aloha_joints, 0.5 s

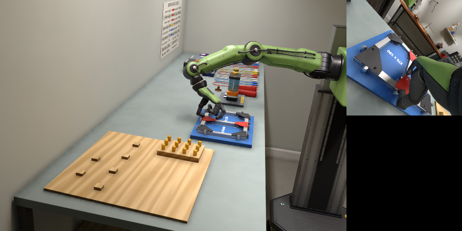R joints -59 112 36 94 28, 376 -613 31, 23 -1 -97, 1 100 -1, 30, tips 16 16 107, 16 79 108, 6 44 65, -10 42 58. Torso joints 567. Base. Camera 1811 -454 592, -91 -20 -36, -24 97 7
[-1.031, 1.950, 0.620, 1.639, 0.489, 0.31, 0.016, 0.016, 0.107, 0.016, 0.079, 0.108, 0.006, 0.044, 0.065, -0.010, 0.042, 0.058, 0.567, 0.000, 0.000, 0.000]

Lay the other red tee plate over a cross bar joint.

[-1.016, 1.954, 0.595, 1.680, 0.502, 0.36, 0.015, 0.013, 0.109, 0.015, 0.082, 0.113, 0.006, 0.045, 0.065, -0.010, 0.042, 0.058, 0.567, 0.000, 0.000, 0.000]
